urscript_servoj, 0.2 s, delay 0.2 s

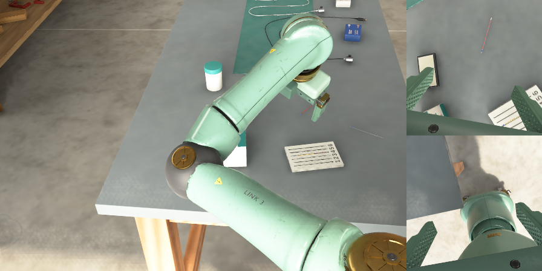R joints 144 8 -88 99 -91 111 -124, 409 32 152, 0 0 -100, 0 -100 0, 110. L joints 104 60 -62 105 112 -117 42, 620 344 89, 45 5 -89, -52 -79 -31, 108. Torso joints 138. Camera -182 370 657, 75 16 -64, 15 -99 -7
servoj([2.5099, 0.1384, -1.5367, 1.7357, -1.5951, 1.9348, -2.1590]) # right
rq_move(0) # right
servoj([1.8176, 1.0437, -1.0845, 1.8272, 1.9520, -2.0463, 0.7403]) # left
rq_move(5) # left
set_torso([0.138])

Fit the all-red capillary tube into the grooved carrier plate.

servoj([1.9090, 0.6757, -1.1999, 1.2002, 2.1412, -2.2422, 0.6381]) # left
rq_move(172) # left
